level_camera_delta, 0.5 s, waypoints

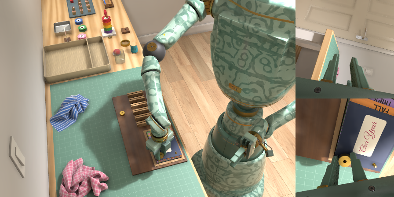R -1 1078 766, 1 100 1, 73 -1 68, 23. L 285 1054 704, -70 10 -71, -7 -99 -7, 24. Base. Camera 1125, -4 70 71, 100 5 0

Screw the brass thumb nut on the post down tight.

R500501500500487500515 L500500500500500500500
